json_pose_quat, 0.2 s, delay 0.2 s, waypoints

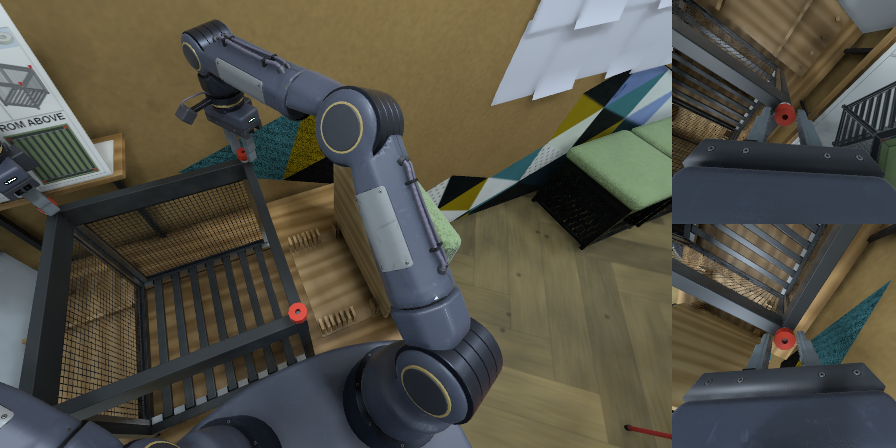R 613 -38 408, 0 0 -100, 83 56 0, 36. L 614 358 409, 5 0 -100, 85 53 4, 36. Base. Camera 41 -26 882, 53 -22 -82, -38 -92 0
{"right": {"position": [0.613, -0.038, 0.408], "rotation": [0.000, -0.471, -0.882, 0.002], "gripper": 0.036}, "left": {"position": [0.614, 0.358, 0.409], "rotation": [0.024, 0.487, 0.873, 0.012], "gripper": 0.036}, "base": [0.000, 0.000, 0.000]}

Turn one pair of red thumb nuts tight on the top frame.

{"right": {"rotation": [0.000, -0.476, -0.879, -0.001], "gripper": 0.024}, "left": {"rotation": [0.024, 0.489, 0.872, 0.010], "gripper": 0.024}, "base": [0.000, 0.000, 0.001]}
